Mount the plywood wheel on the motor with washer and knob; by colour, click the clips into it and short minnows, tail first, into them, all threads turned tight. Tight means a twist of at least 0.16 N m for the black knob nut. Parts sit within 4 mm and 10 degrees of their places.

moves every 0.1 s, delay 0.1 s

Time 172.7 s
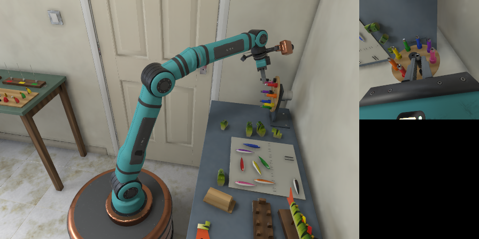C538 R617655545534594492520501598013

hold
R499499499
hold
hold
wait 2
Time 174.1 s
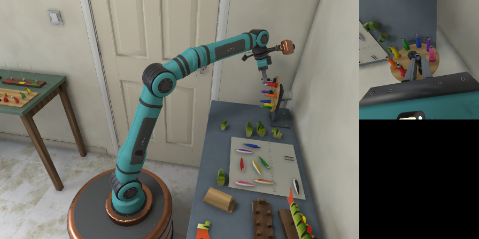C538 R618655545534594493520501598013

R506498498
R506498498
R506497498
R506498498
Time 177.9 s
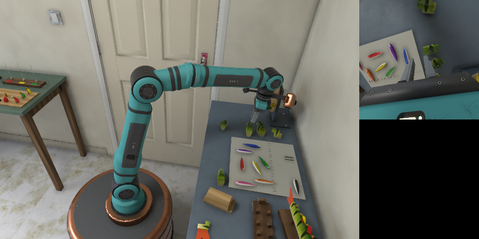C538 R594685490482598502525503597024

R504543461505505509500
R502537474503503506500
R500524486
hold
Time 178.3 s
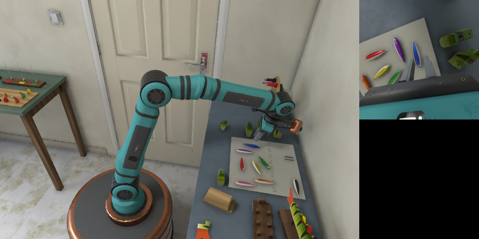C538 R596701475470595510531500595024

R499503498
hold
hold
hold
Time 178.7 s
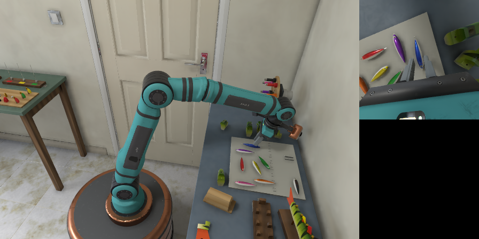C538 R596704474469595510531500595024

R499504500500499500510
R499509500500498500500
R500513500
R500513500
R499511500
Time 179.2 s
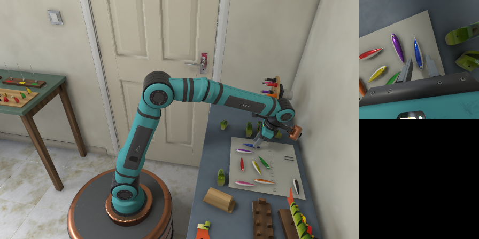C538 R596707474469595509530500596034

R499509500
hold
hold
hold
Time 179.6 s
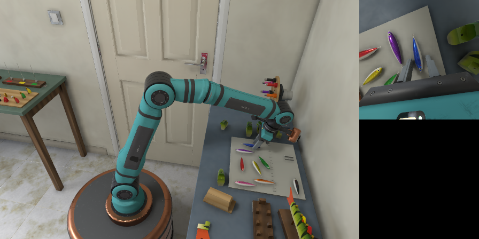C538 R596710474469595509529500596034

hold
R499499499500500500466
hold
hold
hold
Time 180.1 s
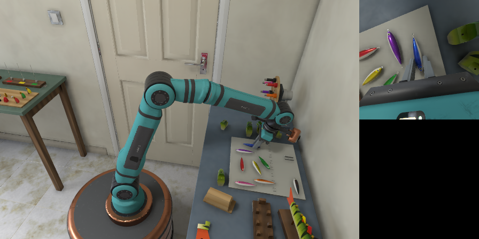C538 R596711474469594509529501596019

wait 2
R499492499
R498484500500499499500
R497474501501493497500
R495467503502486495500
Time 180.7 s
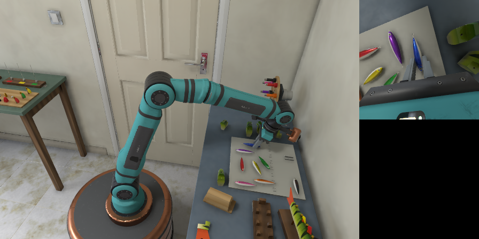C538 R596709474469595509529501596018

R492464506504474491500
R488464509505464488500
R485464512505455485500
R485464513504451484500
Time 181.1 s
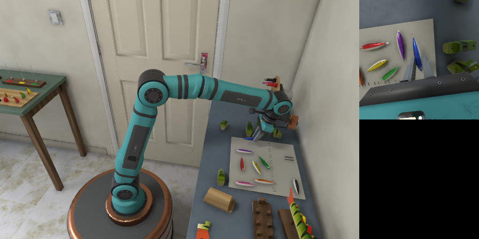C538 R594698476475597505505496600018

R485463515502447484500
R485465517500445485500
R488471525499443487500
R492478533497442489500
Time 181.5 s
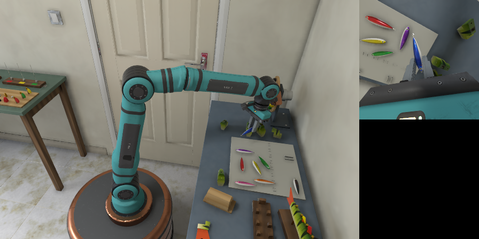C538 R590687481492600498447497585018

R498488544496441492500
R502497554494441494500
R504503560493442495500
R505506562492444496500
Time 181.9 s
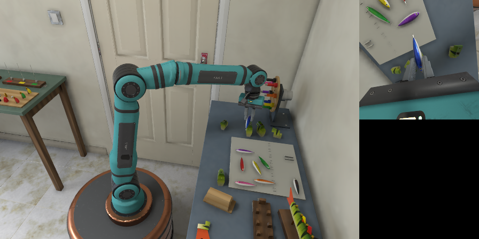C538 R588682494506600493406508533018

R506507562492445497500
R507508562491445497500
R507507562490445497500
R506507563490445497500
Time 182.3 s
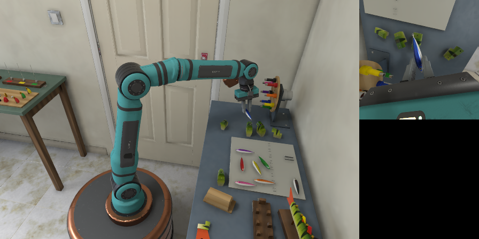C538 R591685515516598490406512469018

R506507563489446496500
R507507561488448496500
R509506555488453496500
R512505546490460497500
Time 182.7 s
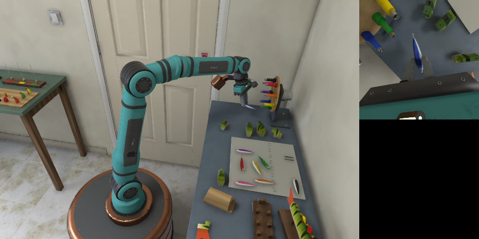C538 R593687536526596491442508419018

R515503531493471498500
R516502517495482499500
R512500507
hold
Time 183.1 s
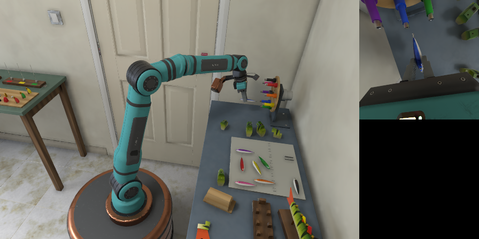C538 R598689548532595492477500403018

R501499500500499499500
R499498500
hold
hold
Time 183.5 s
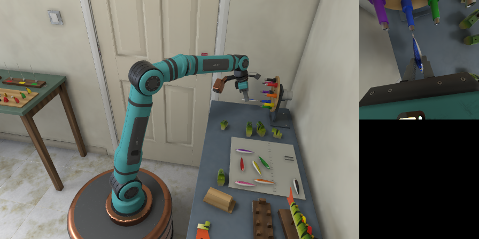C538 R600689549533594492480499402018

R500498499
R502498498499500500500
R504498497
R505498497
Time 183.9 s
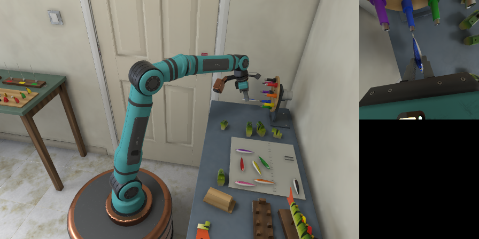C538 R600689549533594492480498402018

R506498497
R506498498
R507498498
R506498498
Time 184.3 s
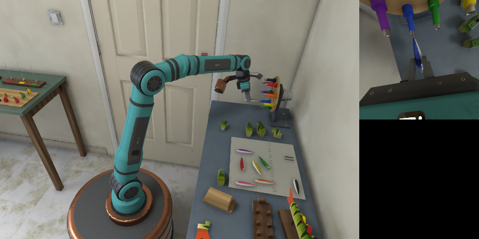C538 R603689548533594491480498402018

R506498498
R504498499501500500500
R502498500502500499500
R499498500
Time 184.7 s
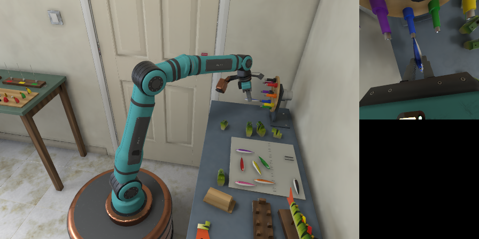C538 R604689548532594492479498402018

R497498500
R496498500
hold
hold
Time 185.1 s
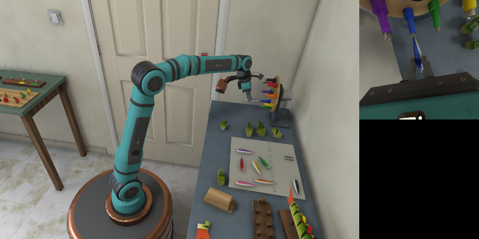C538 R604689548533594493480500402018

hold
R498498499500500500511
R499498499
hold
R498498499
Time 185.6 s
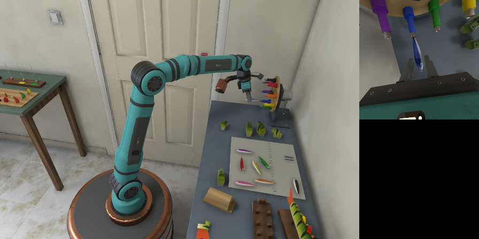C538 R603689548533594493480500402029

R494494500
R489488499501501501500
R485478489505506504500
R483470474509512509500
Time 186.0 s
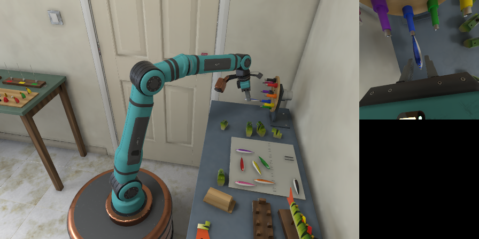C538 R602687548532594493479500402029

R487467449515520517500
R493471429519525522500
R499483415519526523500
R501498411516524521500
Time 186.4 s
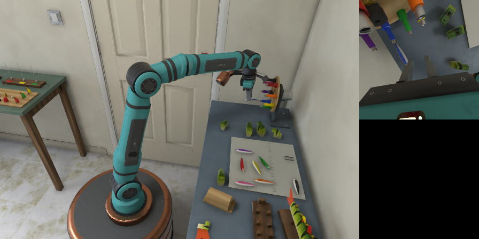C538 R598678531514599504457510410029

R502511412513522519500
R502518414511521517500
R502520415510520516500
R502521415510519516500
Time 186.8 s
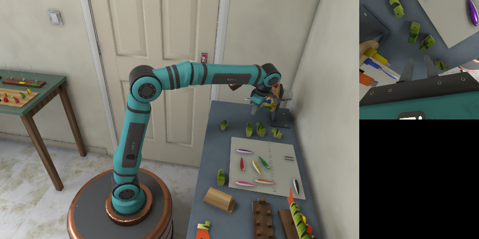C538 R599681503495598519434511426029

R502522416511519515500
R503522416511519515500
R502521416512520514500
R502522417512519513500
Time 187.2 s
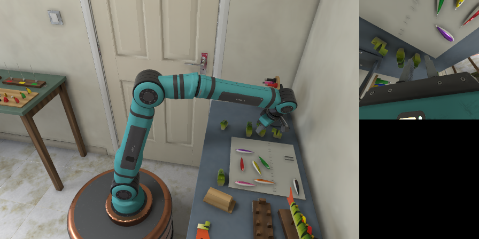C538 R601689475484593534418506444029

R502523422512518512500
R502524432511515510500
R501527450509511507500
R500527467506507504500
